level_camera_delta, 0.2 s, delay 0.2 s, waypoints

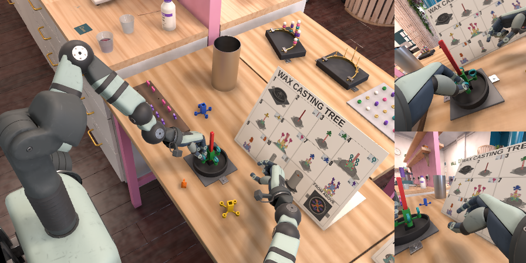R 198 1017 718, -58 52 63, 53 -34 78, 17, tips 13 19 105, 13 59 105, 5 37 62, -8 34 56. L 33 1029 776, 39 89 -22, -72 15 -68, 0, tips 12 -35 104, 14 -44 106, 6 -37 54, -8 -36 48. Base. Camera 1093, 1 76 65, 100 -1 0

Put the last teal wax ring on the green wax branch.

R500500500500501499499t500500500i501500500m500500500r500500500 L500500500504500495500t500498499i500502499m500500505r500501504 B500500500
